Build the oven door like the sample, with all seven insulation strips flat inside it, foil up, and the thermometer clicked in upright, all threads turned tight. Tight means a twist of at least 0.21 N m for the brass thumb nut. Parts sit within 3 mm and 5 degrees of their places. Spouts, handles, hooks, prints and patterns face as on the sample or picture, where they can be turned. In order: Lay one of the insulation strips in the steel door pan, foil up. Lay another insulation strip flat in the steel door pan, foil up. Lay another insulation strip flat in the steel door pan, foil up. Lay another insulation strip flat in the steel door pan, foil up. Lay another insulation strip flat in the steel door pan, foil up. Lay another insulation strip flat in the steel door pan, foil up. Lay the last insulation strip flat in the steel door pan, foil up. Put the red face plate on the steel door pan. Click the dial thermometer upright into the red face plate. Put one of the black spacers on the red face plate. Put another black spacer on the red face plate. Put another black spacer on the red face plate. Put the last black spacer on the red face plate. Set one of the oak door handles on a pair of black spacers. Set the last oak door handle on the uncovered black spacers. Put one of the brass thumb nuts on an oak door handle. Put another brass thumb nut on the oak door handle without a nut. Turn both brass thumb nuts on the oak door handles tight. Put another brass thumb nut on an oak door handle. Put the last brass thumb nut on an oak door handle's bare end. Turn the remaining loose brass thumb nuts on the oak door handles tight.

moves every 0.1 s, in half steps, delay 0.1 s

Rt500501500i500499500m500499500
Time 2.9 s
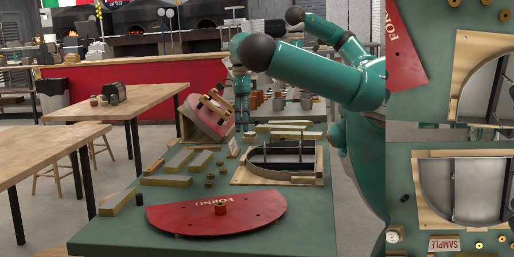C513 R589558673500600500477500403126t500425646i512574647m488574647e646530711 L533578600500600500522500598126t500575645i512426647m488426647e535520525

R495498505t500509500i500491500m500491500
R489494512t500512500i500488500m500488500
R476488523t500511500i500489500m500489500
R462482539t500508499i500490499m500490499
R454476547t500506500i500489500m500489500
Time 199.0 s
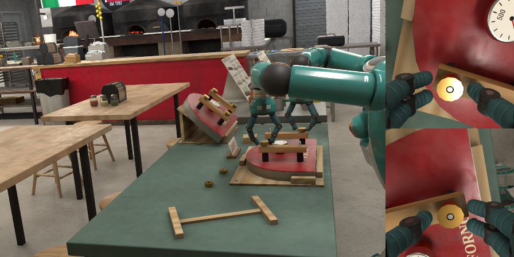C513 R591601670500600501596500472037t500472646i512526647m488526647e633545731 L552602633500600499598500521037t500528645i512474646m488474647e552541558

R500500500500388500500 L500500500502392500500
R502500500500388500500 L500500500500392500500
R500500500500388500500 L498498500500390500500
R500500500500390500500 L500500500500390500500
R500500500500390500500e500502500 L500500498500392500500e504482499
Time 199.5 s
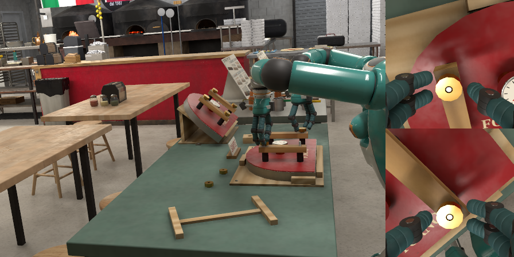C513 R592601670500600501579500561037t500472646i512526647m488526647e633546732 L552602633500600500543500590037t500528645i512474646m488474647e553538558

R500500500500390500500 L500500500500392500500
R500500500500388500500 L500498500500390500500
R500502500500388500500 L502502500500390500500
R500500500500388500500e500502500 L500500500500392500500
R500500500500388500500 L500500500500392500500
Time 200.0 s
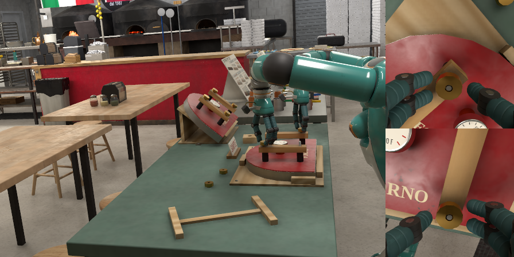C513 R592601670500600500477500597037t500472646i512526647m488526647e633548732 L552602633500600500438500578037t500528645i512474646m488474647e554533559

R500500500500390500500 L500500500500390500500e507478504
R500500500500390500500 L500500500500390500500
R500498500500388500500 L500498500500392500500
R500500500500388500500e497504497 L500500500500392500500
R500500500500388500500 L500500500500390500500
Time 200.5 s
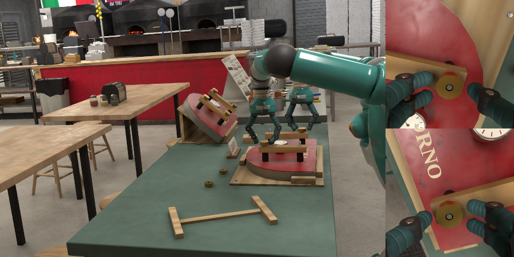C513 R592601670500600500408500540037t500472646i512526647m488526647e633550732 L552602633500600500400500498037t500528645i512474646m488474647e555529559

R500500500500390500500 L500500500500390500500
R500502500500388500500 L500502500500390500500
R500504500500392500500e498504500 L500504500500396500500e508476508
R500506500502412500500 L500506500500414500500
R500506500502438500500 L502506500500438500500
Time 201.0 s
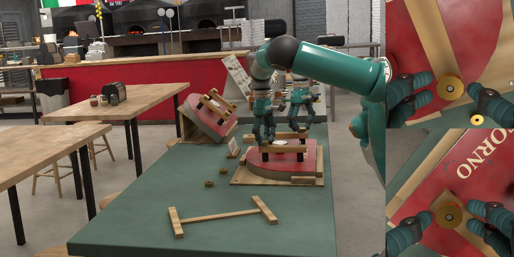C513 R592602670500600500417500444037t500472646i512526647m488526647e632551732 L551603633500600499447499415037t500528645i512474646m488474647e557524561

R500506500500466500500 L502504500500466500500
R500502500500488500500
R500500500
L500500500
Rt500505500i500495500m500496500 Lt500496500i500504500m500505500
Rt500506500m500495500 Lt500495500
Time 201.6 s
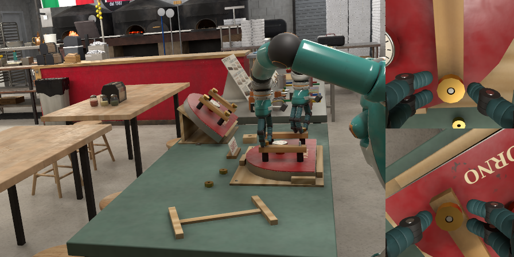C513 R592603670499600501431500427037t500472646i512526647m488526647e632552732 L552604633500600499466499406037t500528645i512474646m488474647e558522562

Rt500506500i500495500m500495500 Lt500495500i500505500m500505500
Rt500506500i500495500m500495500 Lt500495500i500504500m500505500
Rt500501500i500495500m500495500 Lt500499500i500504500m500505500
Ri500495500m500495500 Lt500501500i500504500m500505500
Rt500500499i500495500m500495500 Li500504500m500505500
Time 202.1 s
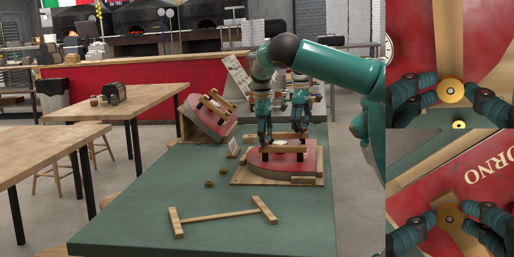C513 R592603670500600501431500427023t500478646i512519647m488519647e632552732 L552604633500600499466499406025t500523646i512480646m488482647e558522562

Ri500499500m500498500 Li500504501m500501500
Rt500510497i500494498m500495498 Li500504500
Rt500519493i500488495m500490495 Li500505500
Rt500524490i500483493m500485493 Lt500499499i500501499m500502499
Rm500485494 Lt500491497i500506497m500508497
Lt500486495i500509496m500511496
Rt500521491 Lt500489497m500509497
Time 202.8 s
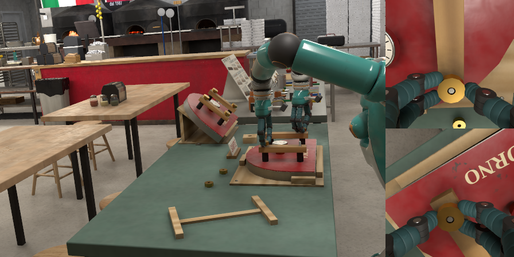C513 R592603670500600501431500427018t500481645i512516646m488516646e632552732 L552604633500600499466499406021t500523645i512485646m488484646e558523562

R498498500500504500500 L500500500500502500500t500488496i500510497m500510497
R498498500500524500500 L498500500500522500500t500486495i500511496m500512496
R498498500500550500500 L498500500500546500500
R498500500500580502500 L498500500500574500500
R498500500500600502500 L498500500500598500500t500485495i500512496
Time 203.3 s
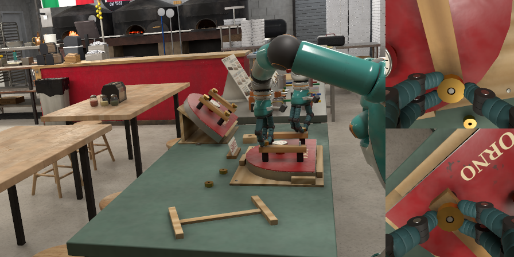C513 R592603670500600501415500448018t500480645i512516646m488516646e632552732 L552604633500600499445499417020t500522645i512486646m488485646e558524561

R498498500500608500500e502488500 L498500500500608500500t500483494i500513495m500514495
R498498500500610500500 L498500500500608500500t500481493i500515494m500515494
R498500500500610500500 L498500500500608500500t500480492i500516493m500516493
R498500500500612502500 L498500502500610500500
R498498500500612502500 L498500502500610500500
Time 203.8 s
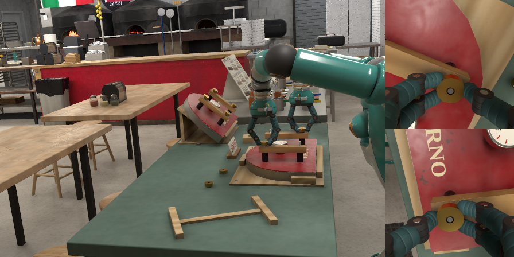C513 R592603670500600501410499544018t500480645i512516646m488516646e632551732 L552604633500600499400500501019t500521645i512485646m488485646e555529559

R498498500498610500500e504488501 L498500502500608500500t500483493i500515494m500515494
R498500500498610500500 L498500502500608500500t500481492i500517493m500516493
R500500500500610500500 L498500502500610500500
R500498500500610500500 L498500502500610500500
R498498502500612500500 L497500503500610500500e498508500
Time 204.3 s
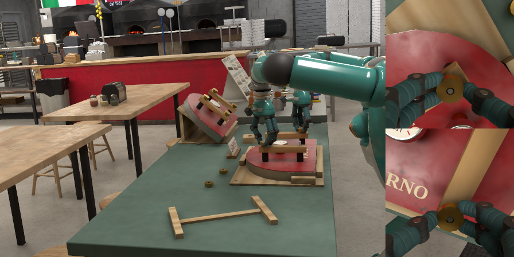C513 R592603670500600501492499600018t500481645i512516646m488516646e633549732 L552604633500600499449501586019t500521645i512485646m488484646e554534559

R500500502500610500500 L499500504502608500500
R500500500500610502500e502488498 L499498504502608500500
R500500500500612500500 L499498504500610500500
R500498500500612500500 L499500504500610500500
R500498500500610500500 L499500504500610498500
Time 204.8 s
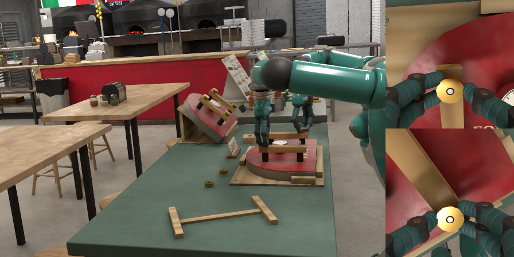C513 R592603670499600501581500558018t500481645i512516646m488516646e633547732 L552604633500600499546501589019t500521645i512485646m488484646e553538558

R500500500500610500500 L500498502500610498500
R500500500498610500500e502490498 L500498502502608500500
R500498500500610500500 L501500504502608500500
R500498500500610500500 L501500504500610500500
R500500500500610500500 L502498502500610500500
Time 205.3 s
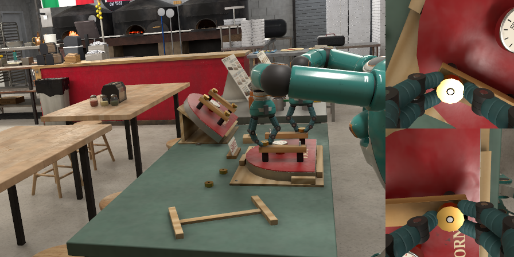C513 R592603670500600501592501460018t500481645i512516646m488516646e633546732 L552604633500600499600500508019t500521645i512486646m488484646e552541558

R500500500500610502500 L502498502500610500500e500504502
R500498500500610500500 L502500502500610498500
R500498500500612500500e502490500 L502500502500610498500t500487496i500512496m500512496
R500500500500608500500 L502498502500604500500t500485495i500513495m500513495
R500498500500588502500 L502500500500586500500t500483493i500514494m500515494
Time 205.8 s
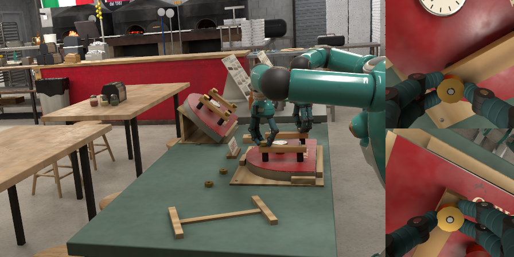C513 R592603670500600501504501400018t500481645i512516646m488516646e633544731 L552604633500600499551499414019t500522645i512486646m488485646e551544558

R500498500500562500500 L500500500500562500500t500486495i500511496m500511496
R498500500500534500500 L500500500500534500500
L500500500500512500500
hold
hold
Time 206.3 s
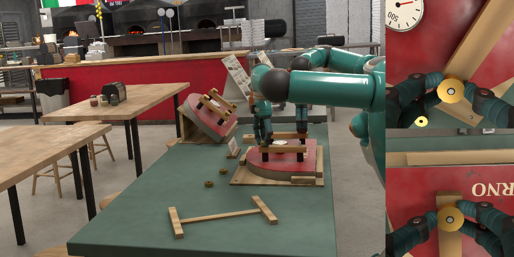C513 R592603670499600501474500403018t500481645i512516646m488516646e634544731 L552604633500600499524499403019t500522645i512486646m488485646e551545558

R500498500t500511496i500491497m500492497 L500498500t500493498i500506498m500506498
R500496500t500501500i500499500m500499500 Lt500501500i500501500m500501500
R500494500500500500500t500499500i500501500m500501500 L500496500t500501500i500499500m500499500
R500494500500496500500t500498500i500503500m500503500 L500494500500496500500t500502500i500497500m500497500
R500494500500480500500t500497499i500503499m500503499 L500494500500478500500t500503500i500496500m500496500
R500494500500458500500t500493500i500508500m500508500 L500494500500454500500t500506500i500489500m500491500
R500496500500428500500t500494500i500507500 L500498498500426500500i500491500
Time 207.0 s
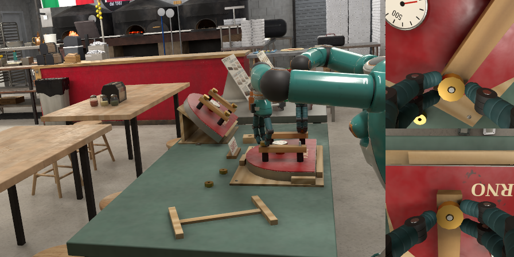C513 R591602670499600501481500402025t500477646i512520647m488519646e634544731 L552603634500600500530499405026t500525645i512483647m488482647e551545558

R500500500500404500500t500497500e498500500 L500500500500404500500t500501500e502486498
R500502500500392498500 L500500500500392500500
R500500500500390500500 L500498500500390500500
R500500500500390500500m500501500 L500500500500390500500
R502500500502390500500e498502500 L500500500500392500500
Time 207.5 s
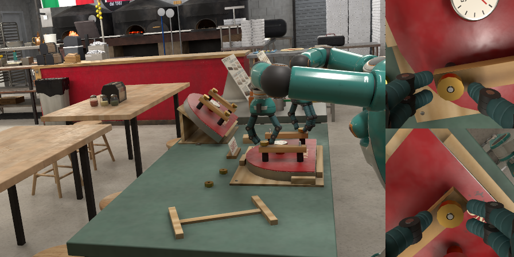C513 R591602670499600500569500428036t500472645i512526647m488526646e634545732 L552603633500600499596499471037t500528646i512474647m488474647e552541558

R500500500502390500500 L500500500500392500500e502486500
R500500498500392500500 L500500500500390500500
R500498500500392500500 L500496500500390500500
R500500500500390500500 L500502498500390500500
R500500500500390500500 L498500500500392502500
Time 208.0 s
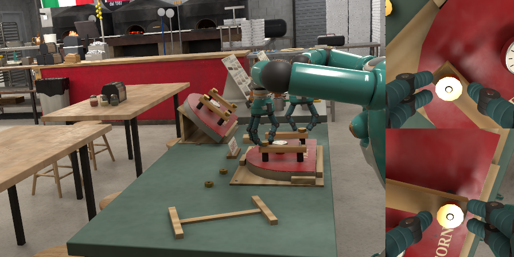C513 R592601670499600501599501511037t500472645i512526647m488526646e633546732 L552603633501600499581500558037t500528646i512474647m488474647e552539558

R500500500500390500500e500502500 L500500500500392500500e504482499
R500500500500390500500 L500500500500390500500
R500500500500390500500 L500500500500390500500
R500500500500392500500 L500500500500392500500
R500500500502392500500e500504502 L500500500500392500500
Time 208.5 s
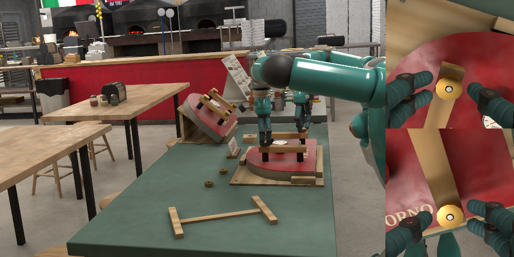C513 R592601670499600500542500591037t500472645i512526647m488526646e633548732 L552603633500600499493501600037t500528646i512474647m488474647e553535558

R500500500502390500500 L500500500500390500500
R500500500500390500500 L500498500500390500500
R500500502500390500500e502502500 L500500500500390500500e507478504
R500500500500390500500 L500500500500392500500
R500500500500392500500 L502500500500392500500
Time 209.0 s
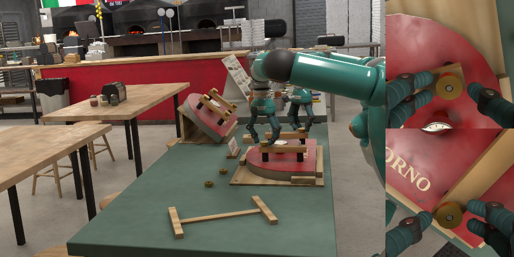C513 R591601670499600500437499577037t500472645i512526647m488526646e633550732 L551603633500600500407500537037t500528646i512474647m488474647e555530559

R500500500500392500500 L500500500500390500500
R500500500500390500500 L500500500500390500500
R500500500500390500500e500500500 L500500500500392500500
R500502500502390500500 L502500500500392500500e510474509
R500502500502394500500 L500502500500394500500
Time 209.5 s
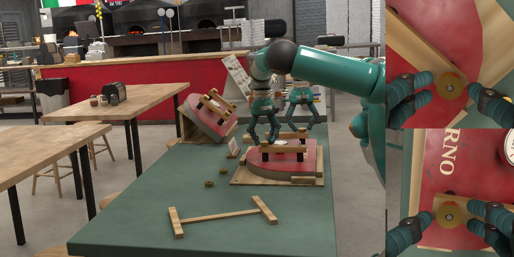C513 R592602670499600500400499497037t500472645i512526647m488526646e633551732 L551603633500600500414500449037t500528646i512474647m488474647e556526560

R500506500500414500500 L500506500500412500500
R500508500500438500500 L500508500500438500500
R500506500500466500500 L500506500500468500500
R500502500 L500502500500490500500
L500500500500498500500
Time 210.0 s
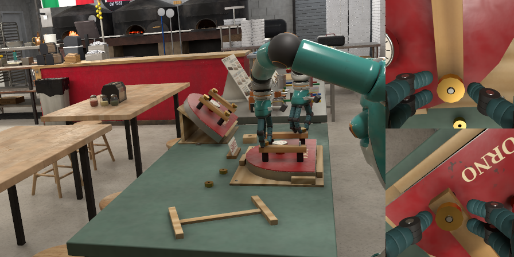C513 R592603670499600500425500434037t500472645i512526647m488526646e632553732 L551604633500600500466500406037t500528646i512474647m488474647e558522562

hold
Rt500504500i500495500m500496500 Lt500496500i500505500m500505500
Rt500505500 Lt500495500
Rt500505500i500495500m500495500 Lt500495500i500505500m500505500
Rt500505500i500495500m500496500 Lt500495500i500505500m500506500
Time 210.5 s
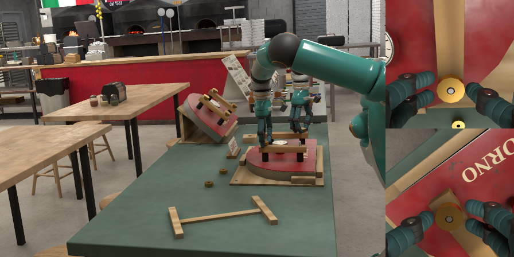C513 R592603670499600500425500434031t500475645i512523647m488524646e632553732 L551604633500600500467500406031t500525646i512477647m488477647e558522562

Rt500505500i500495500m500496500 Lt500495500i500505500m500506500
Rt500499500i500495500m500496500 Lt500500499i500505500m500506500
Rt500499500i500495500m500496500 Lt500501500i500505500m500506500
Ri500497500m500496501 Li500501500m500503500
Ri500500499m500498500 Lt500486496i500508497m500508497
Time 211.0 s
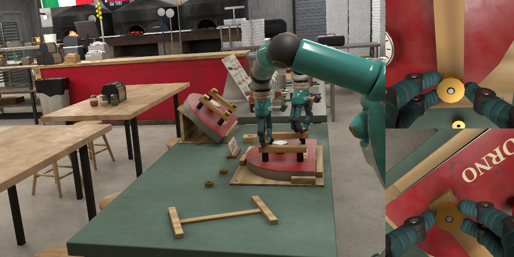C513 R591603670499600500425500434024t500477646i512517647m488518647e632553732 L551604633500600500467500406023t500524646i512483647m488484647e558522562

Rt500513496i500491497m500492497 Lt500474490i500517493m500516493
Rt500524490i500482493m500484493 Lt500467483i500524489m500523489
Rt500525489i500480492m500483492 Lm500523489
R500500500500504500500t500522490i500483493m500485493 L502500502500504500500t500469484i500524489m500524489
R500498500500524500500i500483493m500484494 L502498502500524500500
R500498500500548500500m500485494 L500498502500548500500
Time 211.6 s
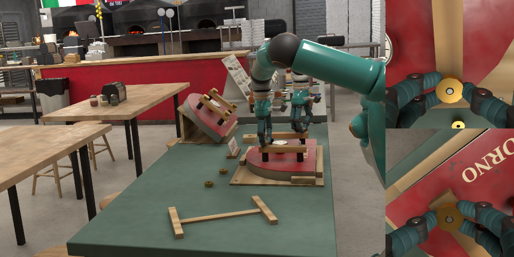C513 R592603670499600500424500435019t500480645i512515646m488516646e632553732 L551604633500600500466499406018t500519645i512484646m488486646e558523562

R500498500500576500500 L500498502500576500500
R500498500500596500500 L500498502500600500500
R500500500500606500500e502488500 L500498502500610500500
R500500500500608500500 L500498502500612500500
R500498500500608500500 L500498500500612500500
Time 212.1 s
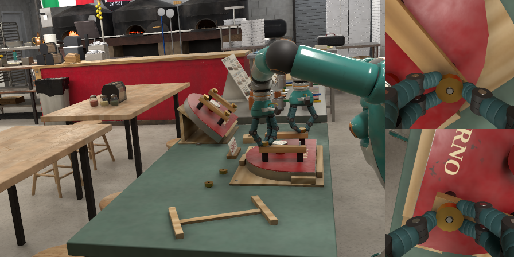C513 R592603670500600500400500502019t500480645i512515646m488516646e632552732 L551604633500600499411500454018t500519645i512484646m488486646e556527560

R500498500498608500500 L500498500500612500500
R500500500500608502500 L500500500500610500500e497510497
R500500500500608500500 L500500500500612500500
R500498500500608500500 L500500502500612500500
R498498500498608500500e502490500 L500498502500612500500
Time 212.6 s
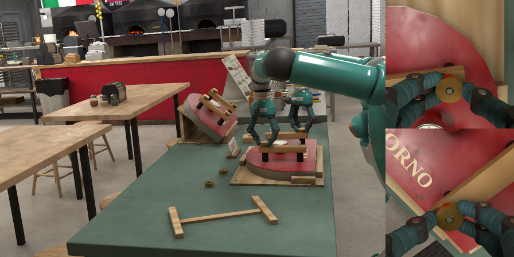C513 R592603670499600500448499585019t500480645i512515646m488516646e633550732 L552604633500600499415501553018t500519645i512484646m488486647e554532559

R498498500500606500500 L500498500502612500500
R500498500500606500500t500523490i500482492m500483493 L498498500502612500500
R498498500500608500500t500526488i500479491m500481492 L498498502500612500500
R498500500498608500500t500521491i500483493m500484494 L500500502500612502500
R500498500500608500500e504490501 L498498502502612500500e497508495
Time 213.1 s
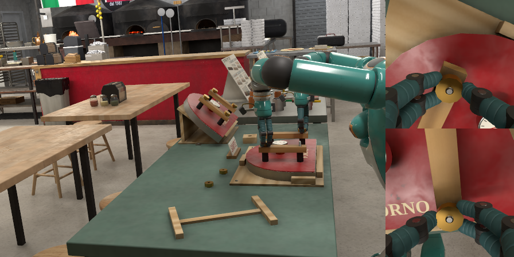C513 R592603670500600501552500585018t500480645i512515646m488516646e633549732 L552604633501600499514501599018t500519645i512484646m488485647e553538558

R500498500500608500500t500523490i500481492m500483493 L498498502500612500500
R500500500500608500500t500522491i500482493 L500498502500612500500
R500498500500608500500t500524489i500480492m500482492 L500498502500612500500
R500498500500608500500t500527487i500478490m500480491 L500498502502612500500
R500500500500608502500t500530485i500476489m500477490e502488498 L500498502502612498500
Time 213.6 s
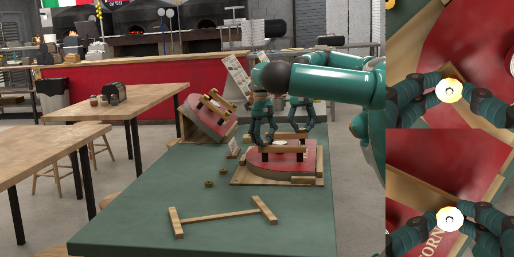C513 R592603670500600501600500502018t500480645i512515646m488516646e633548732 L552604633500600499592500538018t500519645i512484646m488485647e552541558

R500500500500608502500 L500498502500612500500
R500498500498606500500t500529485 L502500502500610500500
R498498500498588500500m500477489 L502500502500592500500
R498500498500564500500 L503498503500568498500
R498500498500536500500 L503498503500538498500
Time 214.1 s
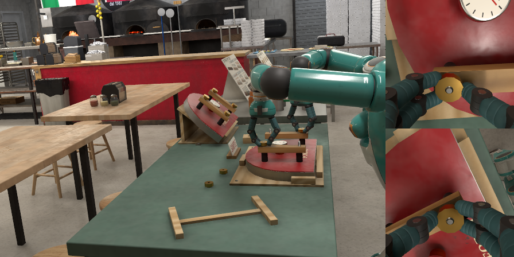C513 R592603670500600500569500428017t500480645i512513646m488517646e634546732 L551604633500600499590500456018t500519645i512483647m488486647e551543558

Ri500479490m500475488 Lt500470485i500526488
hold
Ri500482491m500474488 L507500506500504500500
hold
R495498495500504502500 L507500504500504498500
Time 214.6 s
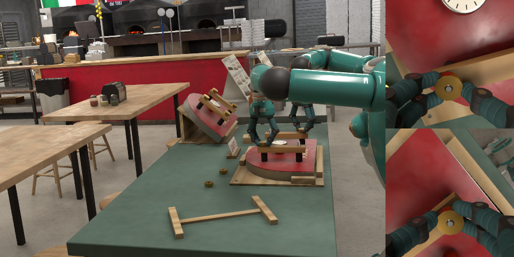C513 R592603671500600501557500418017t500480645i512511646m488517646e634546732 L551604633500600499581500442018t500519645i512482647m488487646e551544558

R495498495500524502500 L507500504500514498500e502494502
R495498497500550500500 L507500506500528498500
R493498496500576502500 L507500506500544498500i500528487m500521489
R491498496499594504500i500486493m500472487e495492495 L509500506500554498500
R488498497499586504500i500489495e498488498 L511500507500550498500t500472485i500530486m500517490
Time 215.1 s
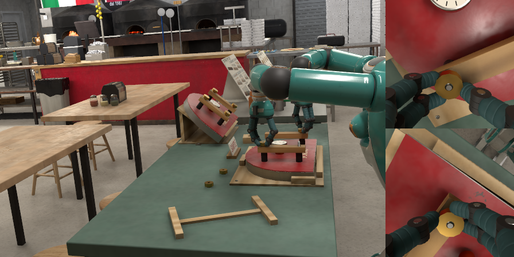C513 R593603670501600501526501404014t500482644i512507644m488518646e634546732 L550604633500600499569500428015t500518645i512481647m488490646e551544557

R486496497499564504500i500487492m500474489e495496497 L513500507500538498500
R484496500499536504500e495500497 L515500507500522498500i500532485m500514492
R484498500i500494496m500473489
Lt500473486m500512494
Ri500501502
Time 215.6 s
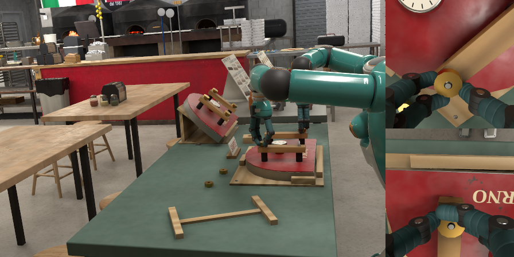C513 R593603670501600500479500402007t500483644i512494636m488520647e634544732 L550604632499600500549500413014t500517644i512480647m488493644e551544557

Rt500521490i500501501m500479492
R488496497t500507497m500493498
Rt500499500i500501500m500501500
R488494497t500498500i500503500m500502500
R490492498500496502500t500498500i500505501m500504500
R490490498500480502500t500498500i500507502m500505500
R490490498500458500500t500492500i500528508m500505500 L513500507500506498500i500533484m500511494
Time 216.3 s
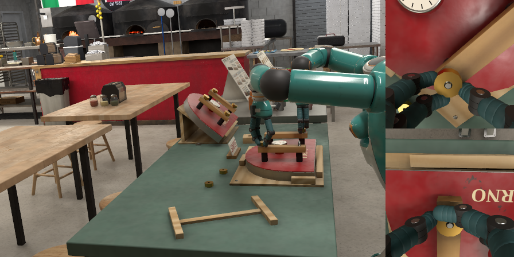C513 R593603670501600500479501402011t500479645i512492635m488522647e634544732 L550604632499600500549500413014t500517644i512480647m488493644e551544557

R494494499500428500500t500491500i500532509
R500498500500406500500t500492500i500526508
R504502501500396500500t500499501i500523507
R504506499500392500500t500503501i500522507e498504500 Lm500510495
R504504499500392500500i500512503
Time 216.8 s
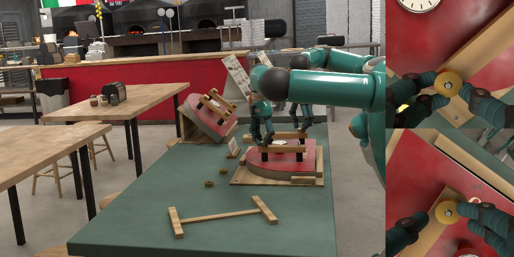C513 R591601670500600500544500410038t500468645i512520644m488527647e633546731 L550604633499600500549500413014t500517644i512480647m488493644e551544557

R502500500500396500500i500499500
R502502502500396500500i500494499
R502504502500398500500
R502504500500416500500
R502506500500440500500e500500500
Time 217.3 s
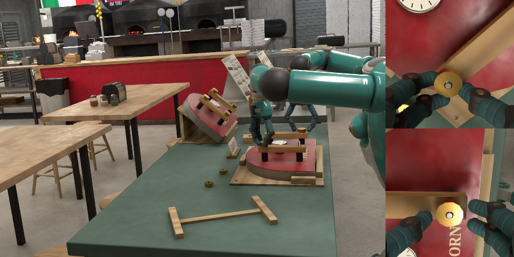C513 R591602670500600501600500495038t500472646i512527647m488527647e633548732 L550604633499600500549500413014t500517644i512480647m488493644e551544557

R502506502500468502500
R502502502
Li500534483m500509496
hold
Rt500505500i500496500m500495500
Rt500506500i500495500m500494500
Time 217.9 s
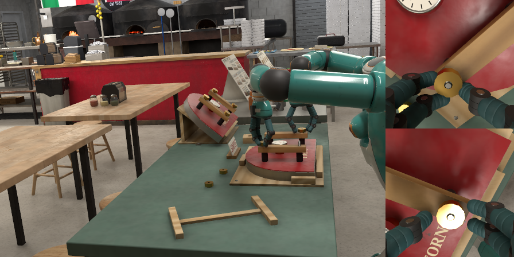C513 R591603670499600501599501515037t500472646i512527647m488527647e633548732 L550604633499600500549500413014t500517644i512480647m488493645e551544557

Rt500506500i500495500m500494500
Rt500506500i500495500m500494500
Rt500506500i500495500m500494500
Rt500503500i500500499m500499500
Rt500512495i500491497m500490496
